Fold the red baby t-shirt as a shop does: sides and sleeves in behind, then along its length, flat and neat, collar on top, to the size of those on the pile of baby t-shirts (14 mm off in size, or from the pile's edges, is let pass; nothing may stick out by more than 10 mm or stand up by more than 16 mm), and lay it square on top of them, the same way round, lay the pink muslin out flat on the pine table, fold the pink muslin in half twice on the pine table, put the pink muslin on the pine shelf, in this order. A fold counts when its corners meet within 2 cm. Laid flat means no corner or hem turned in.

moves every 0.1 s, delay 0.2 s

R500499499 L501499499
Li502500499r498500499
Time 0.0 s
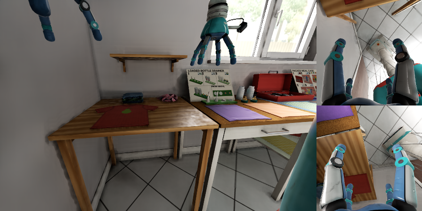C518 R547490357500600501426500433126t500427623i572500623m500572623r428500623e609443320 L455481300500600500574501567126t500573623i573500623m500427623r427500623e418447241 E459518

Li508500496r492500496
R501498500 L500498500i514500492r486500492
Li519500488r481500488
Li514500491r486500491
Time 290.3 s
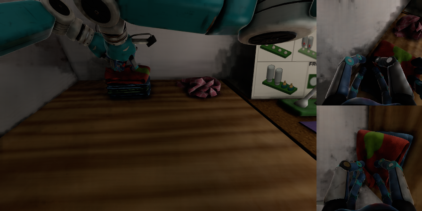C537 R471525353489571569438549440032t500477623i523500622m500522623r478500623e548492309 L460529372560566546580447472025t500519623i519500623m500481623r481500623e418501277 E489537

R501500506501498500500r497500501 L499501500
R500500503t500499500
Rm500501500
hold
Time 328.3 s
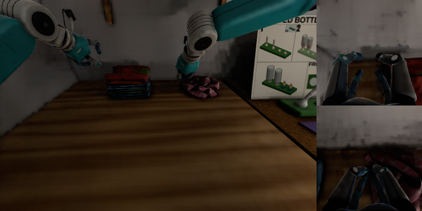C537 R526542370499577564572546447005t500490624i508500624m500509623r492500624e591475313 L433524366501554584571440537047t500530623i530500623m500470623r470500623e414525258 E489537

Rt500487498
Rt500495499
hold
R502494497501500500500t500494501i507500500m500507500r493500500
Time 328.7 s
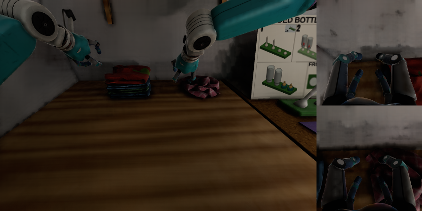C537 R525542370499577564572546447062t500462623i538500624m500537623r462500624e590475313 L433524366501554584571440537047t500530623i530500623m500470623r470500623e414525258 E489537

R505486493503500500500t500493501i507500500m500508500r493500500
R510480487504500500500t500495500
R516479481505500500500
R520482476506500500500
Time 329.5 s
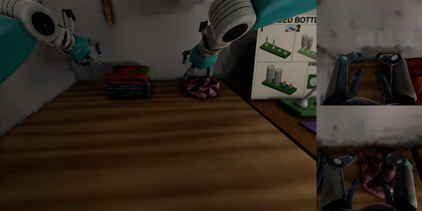C537 R536532358498570572572551452079t500454623i546500624m500546623r454500624e602470310 L433524366501554584571440537047t500530623i530500623m500470623r470500623e414525258 E489537

R517496482
R511497488501500500500
hold
hold
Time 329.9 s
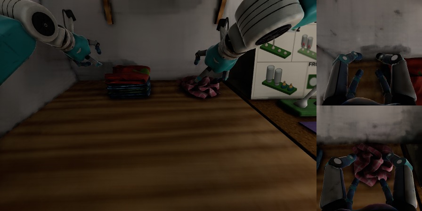C537 R544531350499567574571553454079t500454623i546500624m500546623r454500624e611469305 L433524366501554584571440537047t500530623i530500623m500470623r470500623e414525258 E489537

hold
R501501500497498499500t500508500i492500500m500492500r508500500
R503504500492497499500t500502500i498500500m500498500r502500500
R504508501487495499500t500506499i491500499m500490499r509500499
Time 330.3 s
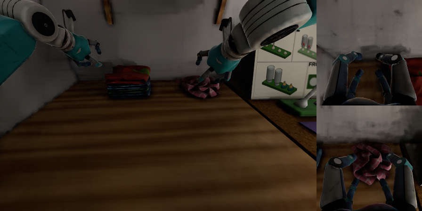C537 R544531349499567574572552454079t500454623i546500624m500546623r454500624e612469304 L433525366501554584571440537047t500530623i530500623m500470623r470500623e414525258 E489537

R504510502485494499500t500505500i495500500m500495500r505500500
R503512502484493498500i495500500m500495500r505500500
R502514501484494499500t500504500i496500500m500496500r504500500
R501516500488496500500t500504499i493500499m500493499r507500499
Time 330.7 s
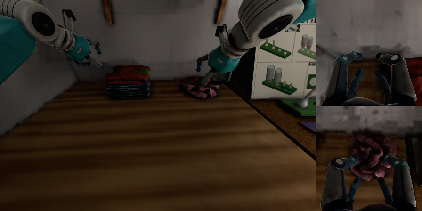C537 R546536350495580560576542450063t500462623i538500623m500538623r462500623e614466303 L433524366501554584571440537047t500530623i530500623m500470623r470500623e414525258 E489537

R501517500493497500500t500510497i485500496m500485496r515500496
R500518499t500502499i496500499m500497499r504500499
R500517499t500498501i504500501m500504501r496500501
R501514499m500507502
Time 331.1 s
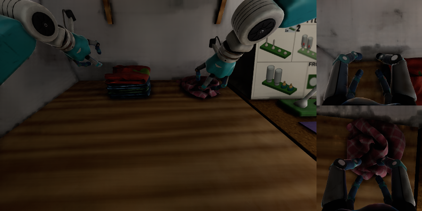C537 R546544350493588547580533449046t500469621i528500621m500528621r472500621e613466304 L433524366501554584571440537047t500530623i530500623m500470623r470500623e414525258 E489537

R500509499
R500504499
hold
hold
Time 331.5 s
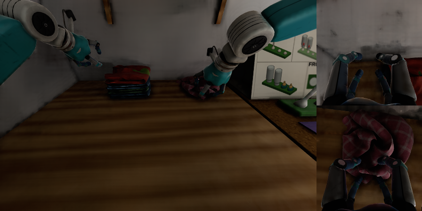C537 R546550350493588546580533450055t500466623i534500623m500534623r466500623e612470305 L433524366501554584571440537047t500530623i530500623m500470623r470500623e414525258 E489537

hold
R500499499t500505500i495500500m500496500r505500500
R500501499t500509500i491500500m500491500r509500500
R500501499t500511500i488500500m500489500r512500500
R500501499t500502499i496500499m500496499r504500499
R500501499t500508497i488500496m500489496r512500496
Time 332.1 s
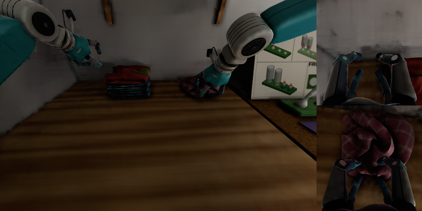C537 R546550350493588547580533450048t500470623i531500623m500531623r470500623e612471305 L433524366501554584571440537047t500530623i530500623m500470623r470500623e414525258 E489537

Rt500513495i482500492m500482492r518500492
R500500499t500514495i481500492m500481492r519500492
Rm500488495r512500495
Rt500505499i493500498m500493498r507500498
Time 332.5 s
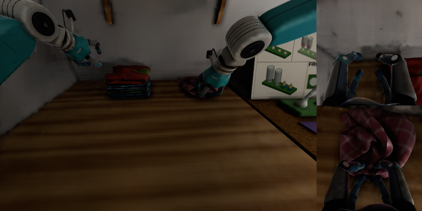C537 R546551350493588547580533450024t500481620i517500620m500518620r483500620e611471305 L433524366501554584571440537047t500530623i530500623m500470623r470500623e414525258 E489537

Ri494500498
Rt500504499i493500497m500493498r505500498
Rt500504499i492500497m500492497r506500498
Rt500505498i491500496
Rm500491496r507500497
Rt500506498i490500495r508500496
hold
Ri489500495m500490495
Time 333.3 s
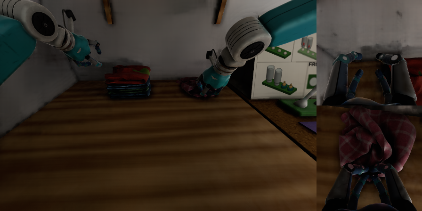C537 R546552350493588547580533450007t500489620i510500619m500509619r493500618e611472305 L433524366501554584571440537047t500530623i530500623m500470623r470500623e414525258 E489537

R500493498t500507497r509500495 L503497497
R498486495i488500494m500489495 L506495495e509504498
R496481491m500489494 L509494493e513506497
R494480489501500500500t500508496m500488494r510500494 L509494492e512506497
R492481488502499500500i487500493 L507495492
R490482487502497500500 L505495492
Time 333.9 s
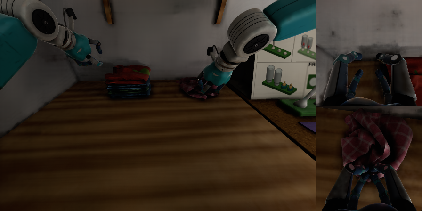C537 R545548348493588547580533450006t500490620i510500620m500509619r493500619e612469305 L435524365501554584571440537047t500530623i530500623m500470623r470500623e417526257 E489537

R489483486503497501500 L505495493499501500500
R487485485503497501500 L504495493
R485486485503497500500m500487493 L504494494
R482487485503497500500 L503495494
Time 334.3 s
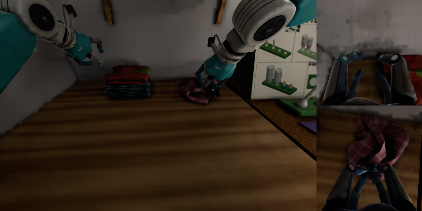C537 R541541342491587549581535453006t500490620i510500620m500509620r493500619e612466305 L438522362501554584571441537047t500530623i530500623m500470623r470500623e419528256 E489537

R480489484503497501500 L503496494
R480491483503497501500r511500494 L502496494
R479492483503497501500 L502497495499501500500
R479494484503497501500t500509496 L501498496
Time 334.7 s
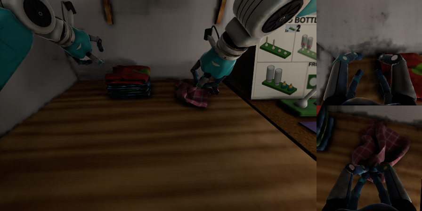C537 R534536336488584552583538458006t500490620i510500620m500509620r493500619e608466307 L439521360502554584571441537047t500530623i530500623m500470623r470500623e420528255 E489537

R483496487502498500500i486500492 L500497497
R488497491501499500500t500509495 L500498497
R494497495 L500498498
Ri485500492m500486492r512500493
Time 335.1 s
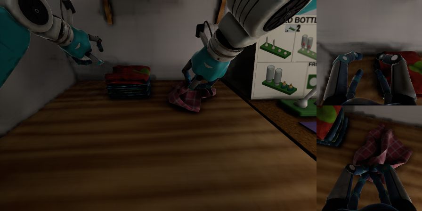C537 R525534329485582555584540463006t500490621i510500620m500509620r493500620e602468310 L440521358503555583572441537047t500530623i530500623m500470623r470500623e420529255 E489537

hold
hold
Rt500510495
B493500495
Ri485500491 B479500487
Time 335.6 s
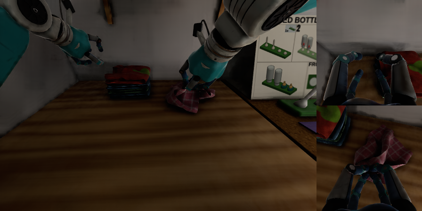C537 R524534328485582555584540463006t500490621i510500621m500509621r494500620e600468311 L440521358503555583572441537047t500530623i530500623m500470623r470500623e420529255 E489537

Rr512500492 B465501476
L502495495 B454500468
R501499498501500500500 B447500462
B443500456
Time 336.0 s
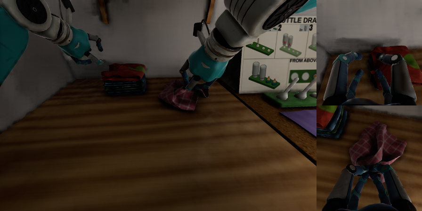C537 R524534328485582555584540463006t500490621i510500621m500509621r494500620e599468314 L440520358503555583572441537047t500530623i530500623m500470623r470500623e419529256 E489537

L501498499 B445499455
B452498457
B464497460
B478497466
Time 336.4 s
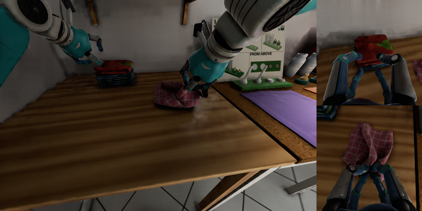C537 R524534328485581556584541464006t500490621i510500621m500509621r494500620e599469315 L440520358503555584572441537047t500530623i530500623m500470623r470500623e419529257 E489537

R499499502
hold
L499499501
L498498498
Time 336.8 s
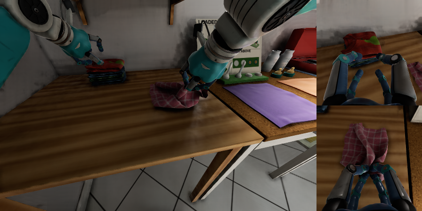C537 R524534328485582556584541464006t500490621i510500621m500509621r494500620e600469311 L440520358503555583572441537047t500530623i530500623m500470623r470500623e420529254 E489537

R500497498
L500499499
hold
hold
